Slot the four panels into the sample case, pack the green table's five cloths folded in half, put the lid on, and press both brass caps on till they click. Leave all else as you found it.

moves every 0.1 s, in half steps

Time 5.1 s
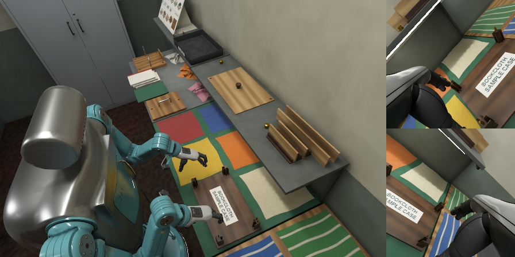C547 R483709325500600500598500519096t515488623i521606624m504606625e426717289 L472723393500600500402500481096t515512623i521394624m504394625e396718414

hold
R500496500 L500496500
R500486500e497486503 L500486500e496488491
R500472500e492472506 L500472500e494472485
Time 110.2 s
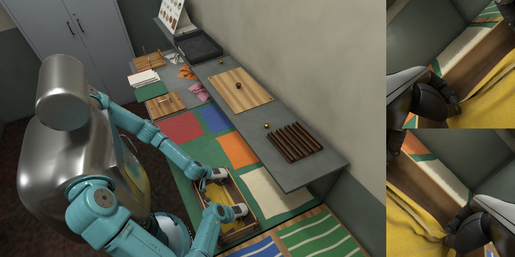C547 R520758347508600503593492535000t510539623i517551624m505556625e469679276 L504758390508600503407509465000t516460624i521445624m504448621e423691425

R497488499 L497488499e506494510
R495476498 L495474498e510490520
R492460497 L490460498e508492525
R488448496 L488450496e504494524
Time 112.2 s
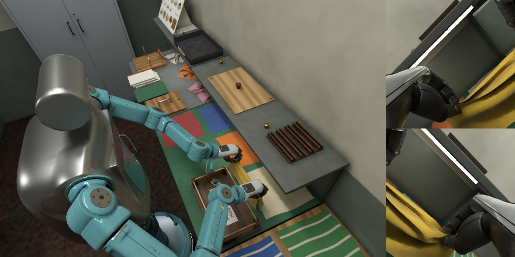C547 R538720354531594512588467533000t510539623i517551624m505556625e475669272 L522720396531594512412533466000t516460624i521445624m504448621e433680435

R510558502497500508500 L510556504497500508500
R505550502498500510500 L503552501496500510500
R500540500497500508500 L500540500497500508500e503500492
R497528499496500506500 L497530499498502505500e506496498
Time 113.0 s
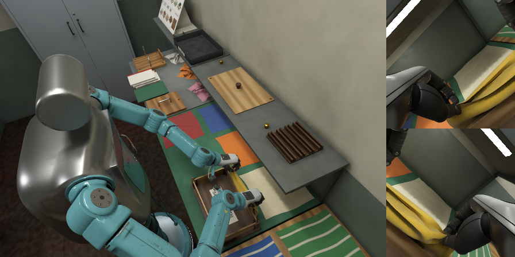C547 R533737352518598507592481535000t510539623i517551624m505556625e475672276 L517737395517598507408518465000t516460624i521445624m504448621e433681432

R450530478492500518500 L448530480494500516500
R448532480492500518500 L448534480494500518500
R448538480492500518500 L448538480492500518500
R448540480494500516500 L448540480492500518500
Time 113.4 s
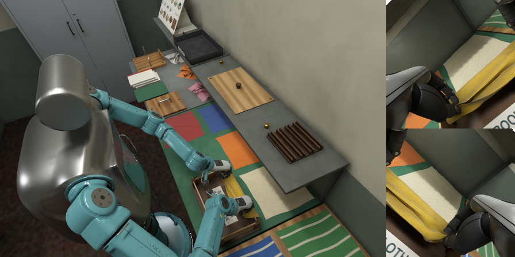C547 R521745348504600502593495535000t510539623i517551624m505556625e473673273 L506745390505600502407505465000t516460624i521445624m504448621e429685432

R451540481494500516500 L451540481494500518500
R453540481494500516500 L454540483495500515500
R456536482496500512500 L456536482496500510500
R456532484498500510500e492502492 L456532484496500510500e485512500
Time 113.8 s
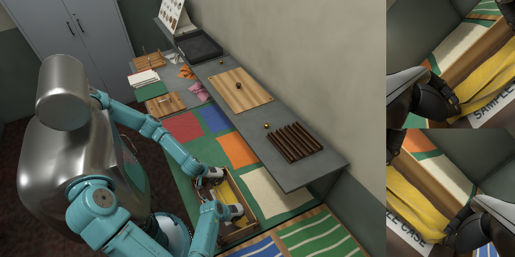C547 R511753344494600498593506535000t510539623i517551624m505556625e470675271 L495753386495600498407494464000t516460624i521445624m504448621e425689431

R462524486497500508500 L462524486498500510500e490508502
R469516487495500509500 L467518488497500508500
R474512489497500508500 L472512490497500508500
R479508491498500505500 L479508491
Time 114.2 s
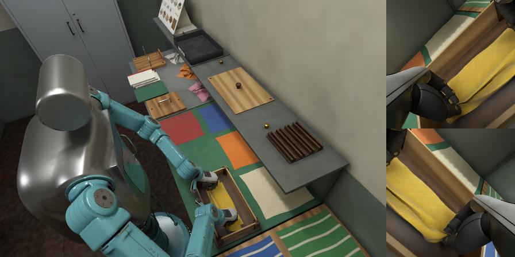C547 R503757341488599496593512535000t510539623i517551624m505555625e469675270 L487757383488599496407488465000t516460624i521445624m504448621e423691431

R487506495 L488504496499500503500
L496502500
hold
hold
Rt508526489 Lt500499499i500496502m501492505
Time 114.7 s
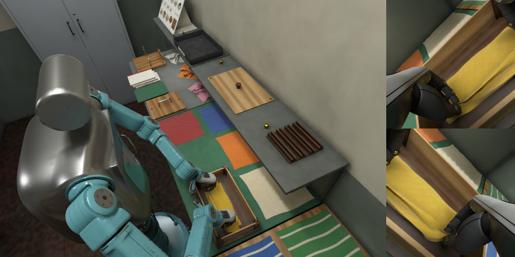C547 R502758340487599495593514535000t510539623i517551624m505555625e469675269 L486758383487599495407486465000t516460624i521445624m504448621e422691431

Rt507518493i503490495m499495497 Lt499514499i500489502m501484505
Rt506502499i503504500m499504499 Lt499517499i500486502m501481505
Rt505490501i502513501m499510500 Lt499515500i500490501m500490501
Rt504488501i501514501m500510500 Lt500505501i500498500m500499500
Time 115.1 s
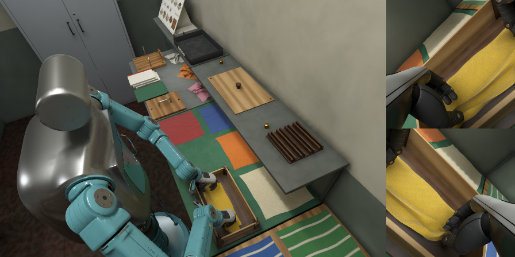C547 R502758340487599495593514535004t514538623i521556624m504559624e469675269 L486758383487599495407486465027t515473624i521432626m505431626e422691431

Rt502486501i501512501m500508501 Lt500499501m500503499
Rt500494501i501505501m500503501 Lm500503499
Rt500499500i500501500
Ri500499500m500499500 Li500501500
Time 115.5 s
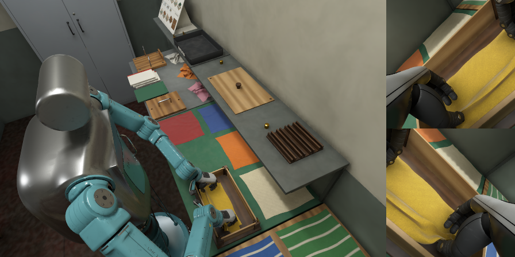C547 R502758340487599495593514535024t515528624i521566625m504566625e469675269 L486758383487599495407486465024t515473625i521434626m504434625e422691431

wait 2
R500496500 L499498498
R497492499 L499494498
R497488499 L497486499
R496482500 L496480500
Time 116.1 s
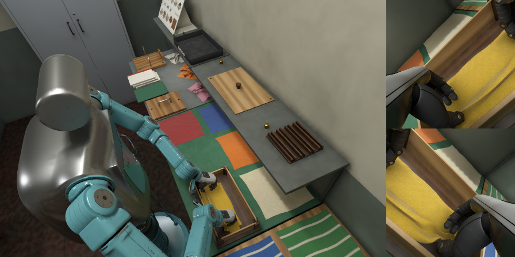C547 R501756340487599495593514535023t515528624i521566625m504566625e469674269 L486756382487599495407486465024t515473625i521434626m504434625e422691432

R496470500501500497500 L496470500501500497500
R497460497503500492500 L497462499503500492500
R502452499504500490500 L500452500504500490500
R505448502504500490500 L504446500506500489500
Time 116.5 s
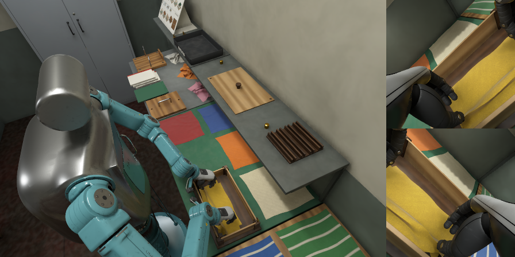C547 R501748340492600497593508535023t515528624i521566625m504566625e468672265 L485748382492600497407492465024t515473625i521434626m504434625e422691434

R510448504505500487500 L510448504505500487500e512486512
R512454504505500487500 L513456505504500488500
R508472503 L508474503
L503490501502500499500
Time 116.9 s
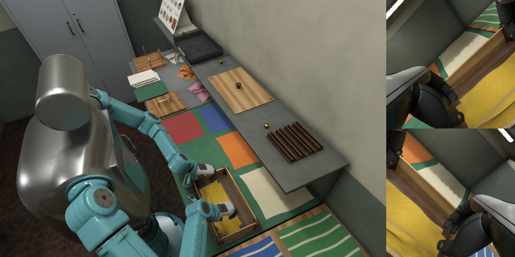C547 R503739341500600500594500535023t515528624i521566625m504566625e468669263 L487739383500600499406500465024t515473625i521434626m504434625e423689436

L500498500502500499500
L500500500
hold
R501502502 L503502501
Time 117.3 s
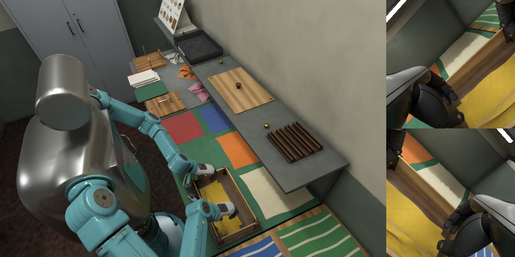C547 R503739341500600500594500535023t515528624i521566625m504566625e468669263 L487739383500600500406500465024t515473625i521434626m504434625e424689436

R507514501 L510514502
R513526501 L519526503
R516540502 L526540504
R519550503e504518520 L528550505
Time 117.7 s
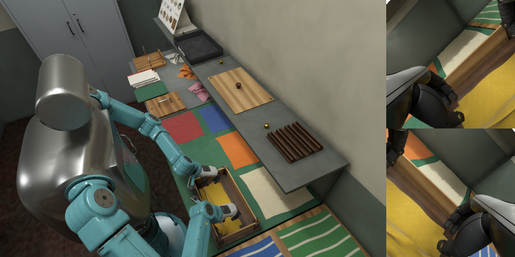C547 R506746341499600500594500535023t515528624i521566625m504566625e468671264 L492746384500600500406500465024t515473625i521434626m504434625e424689434

R517556504e503520523 L524556505
R514554503 L519554503
R507548501 L512546502
R504538500 L504538500
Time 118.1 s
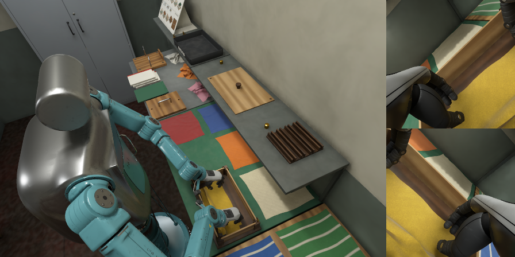C547 R509757342499600500594500535023t515528624i521566625m504566625e468675269 L495756385500600500406500465024t515473625i521434626m504434625e424690429

R500528500 L503528501e503498492
R500520500 L501520502e509494496
R500514500 L500514500e508494499
R500510500 L499510498e508496499
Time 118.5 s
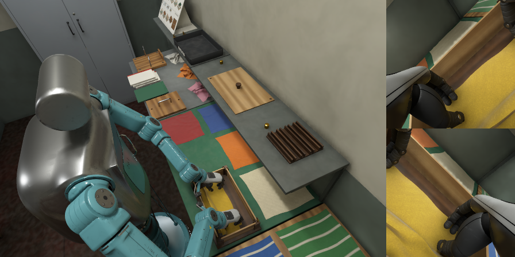C547 R509760342500600500594500535023t515528624i521566625m504566625e467678271 L495761385500600500406500465024t515473625i521434626m504434625e425689428

hold
L500502500
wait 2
R499504498 L500504500
R500506500t500500501i499500500 L501506502t500499500
R500506504 L495506504i500499500m499500501
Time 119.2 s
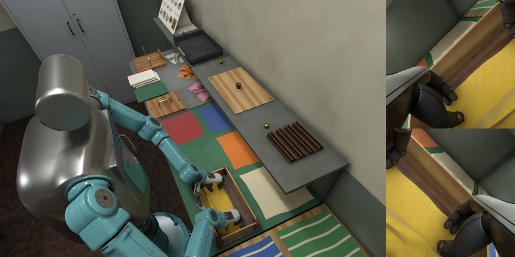C547 R509761342500600500594500535023t515527624i521565625m504565625e467678271 L496761385501600500406501465023t515473625i521435625m504434625e426689428

R502506510m500501501 L493506509
R504506514t501501500 L490506513
R502506516 L488506514t500500499
R503506518i501501500 L488506514
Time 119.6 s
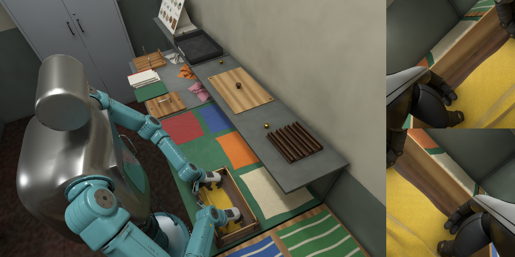C547 R510761344500600500594500535023t514527625i520565625m504565625e468679273 L494761386501600500406501465022t515471624i521434625m504435625e425689431

R503506518m501502500 L488506514m500499500
Rt502502500 Lt500501500
L496506506
Rt503501500m500502501
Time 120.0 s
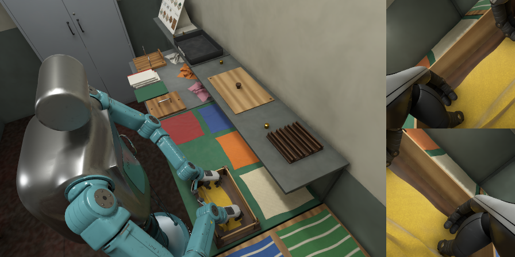C547 R510761346500600500594500535023t514528625i521566625m505566625e468680275 L493761388501600500406501465022t515472624i521434625m504435625e424690432

R501506502
Rt503501499
R500506496i500501501m499501501 L502506499m501499501
R499506492 L507506497
R498506486t501500500 L512504493t500500501
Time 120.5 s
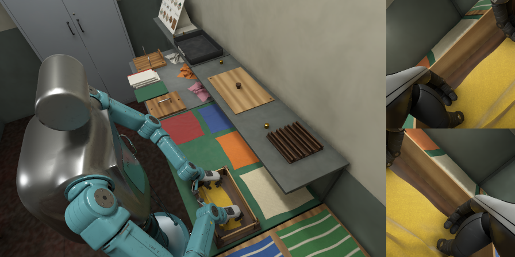C547 R510761346500600501593500535022t517529624i521566626m504566625e468679274 L494761388501600500406501465022t515472624i521435625m505435625e424690432

R499506483t499499500 L513504490m500498501
R501506482 L513506490m500497501
R499506483498500501500 L512506493
hold
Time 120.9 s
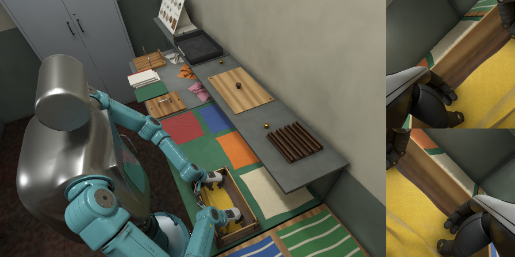C547 R510760343501600500593499536023t516528624i521566626m504566625e467679272 L496761386500600500407501464023t514473625i521435625m505435625e426689429

R500506494t499500501 L504506498m499497501
Ri500500499 Li500498501
hold
Ri499499499 L500506500
Rt499499500 Lt502500499
R501504497 L500502500
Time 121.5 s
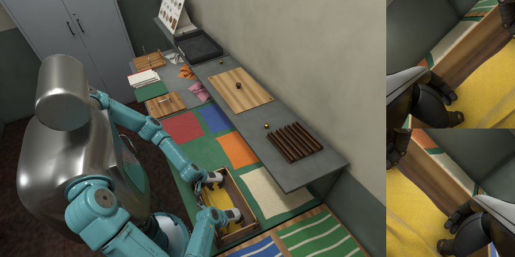C547 R510760343500600500593500536022t516529625i521566625m504566625e467678272 L496761386501600500407501465023t515472624i521435626m504434625e426689428

R501488497 L500488500i501498500m500498501
R500470496i501500500m501500500 L500468500
R500446500m500499500e512472482 L498446501t499500501i500500499m500501500e510486524
R498434501e513466479 L496434502i500501500e512482528
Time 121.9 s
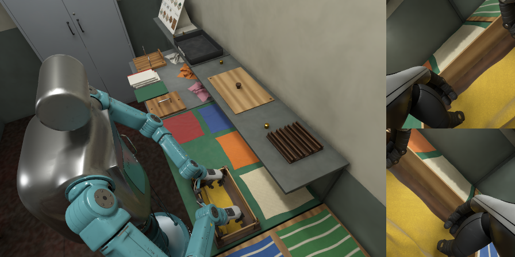C547 R510752343500600500593500536023t515528625i521566625m504566626e468675270 L496752386501600500406501465025t516472624i521433625m504433626e427687431

R496430500e510466478 L493430499m500502499e509484527
R491430499e509470479 L488430496i500501500e507488523
R488430498e507470480 L483430496e507488521
R488434498 L481432497e508488518
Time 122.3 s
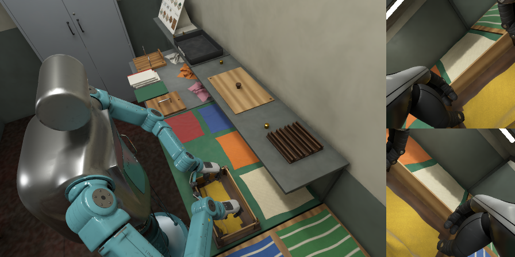C547 R508737342500600500593500536023t515528625i521566625m504566626e470669265 L493737385501600500406501465023t515472625i521434625m504434625e428684437

R491446499 L483446496
R493462499 L488462498
R497478499 L495480498
hold
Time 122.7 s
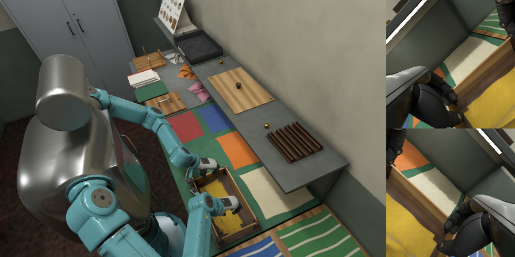C547 R507730342500600500593500536023t515528625i521566625m504566626e471665263 L491730385500600500406500465023t515472625i521435625m504434625e429683439

hold
hold
R535508511505500487500t500495500i500506501m500505500 L538508512505500487500t500505499i500495500m500495500
R573516524510500472500t500489500i500511501m500511500 L575516523511500474500t500511499i500489500m500489500
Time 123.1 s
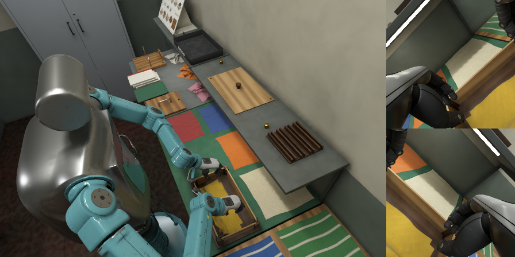C547 R512731344507600502593493535028t515526625i521568625m504568626e471666263 L497731386507600503407507465027t515474624i521432625m504432625e430683438

R590520528512500467500t500484500i500516501m500514500 L590520528512500467500t500516500i500484500m500485500e514490486
R585518527513500469500t500484500i500515500m500515500 L584516525510500468500t500516500i500484500m500485500e515490483
R553512517509500479500 L553508517507500480500i500490500
L518504506503500492500
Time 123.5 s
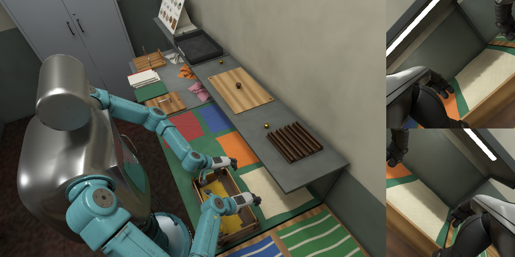C547 R527734349524597509590475534060t515509625i521585626m504584626e471672269 L511734391523597509410525465060t515491624i521415625m504416625e432681435

hold
hold
hold
R500500500 L499500503
R496500502 L497500503 B501498500
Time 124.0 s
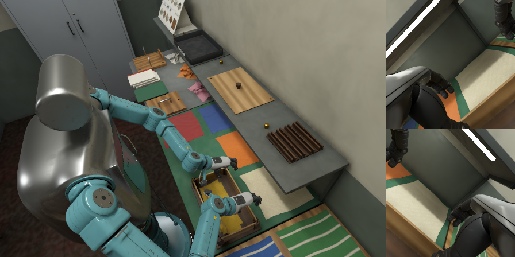C547 R527734349524597509590474534062t515508625i521585626m504585626e471672269 L511734391524597509410526466062t515492624i521415625m504415625e432681435

R493500505 L493500505 B503496500
R490502506 L491500504 B504495500
R489502509 L488502507 B504495500
R485500511 L485500511 B505494500
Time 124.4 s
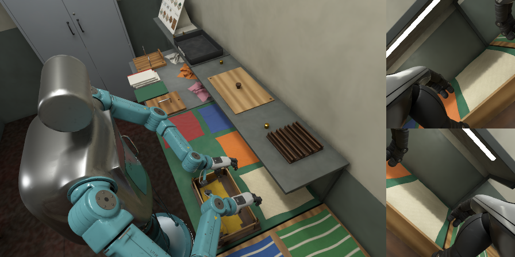C547 R527734349524597509590474534062t515508625i521585626m504585626e473673268 L511734391524597509410526466062t515492624i521415625m504415625e433682436

R481498512 L481500512 B506492500
R481500512 L481500512 B507491500
R479502513 L479502513 B507490500
R476500514e500504506 L478500514 B508489500
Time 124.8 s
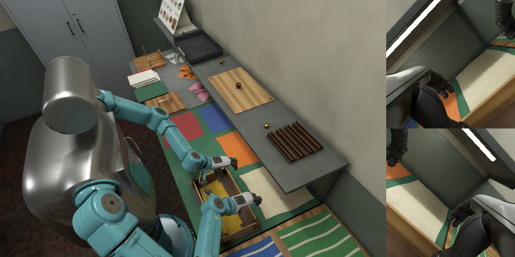C547 R527734349524597509590474534062t515508625i521585626m504585626e476674267 L511734391524597509410526466062t515492624i521415625m504415625e434683437

R474500515 L474500515 B509489500
R476500516 L474500515 B509488500
R475502517 L475502519 B509488500
R473500518 L475500517 B509488500
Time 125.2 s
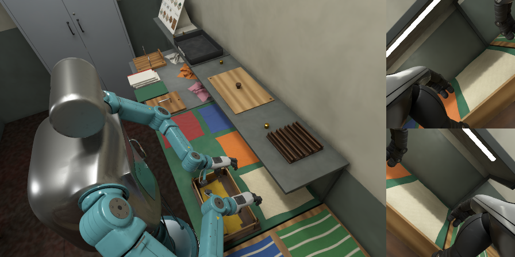C547 R527734349524597509590474534062t515508625i521585626m504585626e482676265 L511734391524597509410526466062t515492624i521415625m504415625e436684439

R471500519 L472500516 B510487500
R471500519 L471502519e485498526 B510487500
R472502516 L473502518 B509487499
R473500518 L475500517 B509488499
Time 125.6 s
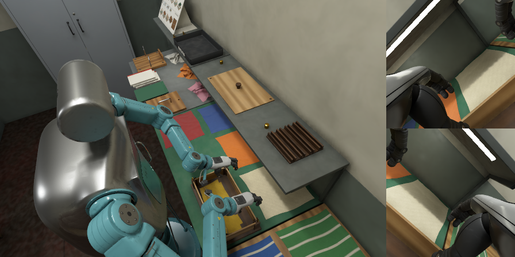C547 R527734348524597509590474534062t515508625i521585626m504585626e486679263 L512734391524597509410526466062t515492624i521415625m504415625e439684440

R473500518 L472500516 B509488500
R476500516 L475500517 B509489500
R478500514 L476500516 B508489500
R478500514 L478500514 B508490500
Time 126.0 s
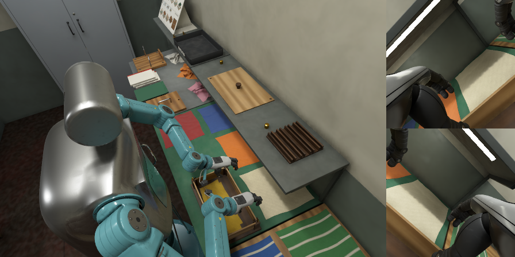C547 R528734349524597509590474534062t515508625i521585626m504585626e491682263 L512734391524597509410526466062t515492624i521415625m504415625e441684441

R479500513e503506512 L479500511 B507491500
R481500512 L483502511 B506492500
R485500511 L485500511 B505493500
R486500508 L487500510 B505494500
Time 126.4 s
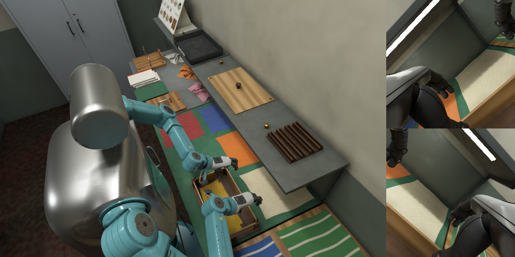C547 R528734349524597509590474534062t515508625i521585626m504585626e495683263 L512734391524597509410526466062t515492624i521415625m504415625e442685442

R488500507 L490500506 B504495500
R492500506 L493500505 B503496500
R493500505 L495500504 B502497500
R496500502 L496500502
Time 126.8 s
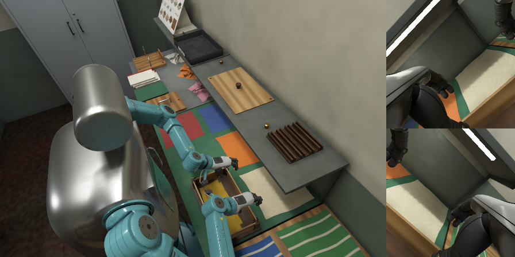C547 R528734349524597509590474534062t515508625i521585626m504585626e496684262 L512734391524597509410526466062t515492624i521415625m504415625e442685442

L498500501
hold
hold
hold
hold
